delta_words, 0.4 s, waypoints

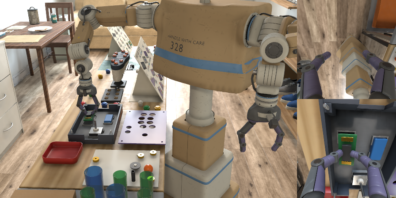R -300 692 1332, 0 100 0, 100 0 -4, 15, tips 0 -16 146, 0 15 144. L 322 536 785, 0 100 0, -100 0 -2, 78, tips 0 48 146, 0 -47 147. Base. Camera 749, -1 43 90, 100 2 0

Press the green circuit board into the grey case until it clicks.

R left 1 down 7 tipnear 2 cw 1 tipleft 5 close 15t500531482i500460475 L right 0 tipaway 0 open 1t500500500i500499500 B500500500
